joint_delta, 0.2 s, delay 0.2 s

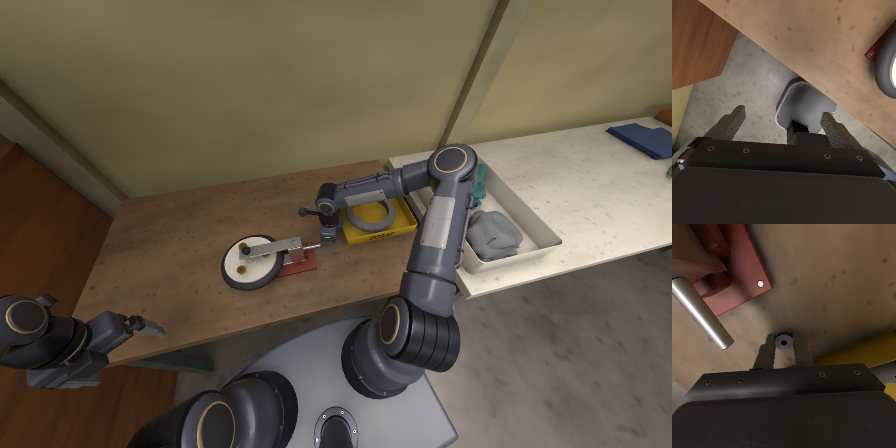R joints 32 55 48 106 -73 63 -6, 452 -176 817, 0 0 -100, 88 -47 0, 24. L joints 0 -15 -17 129 -27 62 16, 252 337 991, 0 0 -100, 36 -93 0, 110. Torso joints 503. Base. Camera 40 -28 1508, 55 -23 -80, -38 -92 0

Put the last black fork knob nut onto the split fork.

R500454588494563582324476 L500501499501500498500500
